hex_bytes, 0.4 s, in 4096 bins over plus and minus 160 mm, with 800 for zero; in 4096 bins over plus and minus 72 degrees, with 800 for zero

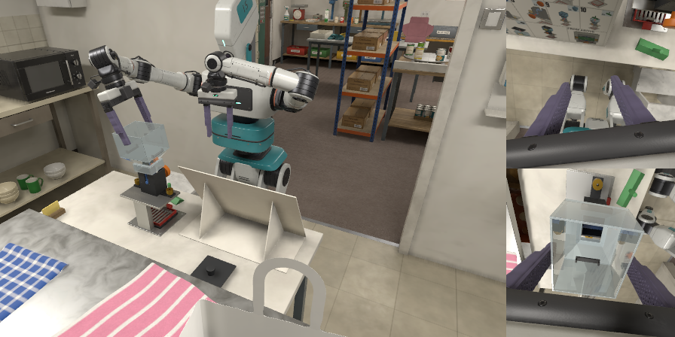R -384 452 1061, 31 95 -8, 44 -7 90, 109. L -122 492 1156, 0 100 0, -98 0 19, 66. Base. Camera 810, 0 48 88, 100 0 0

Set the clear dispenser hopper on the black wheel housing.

7BF84A8518118107FC38E8008008008008008007CA800800800
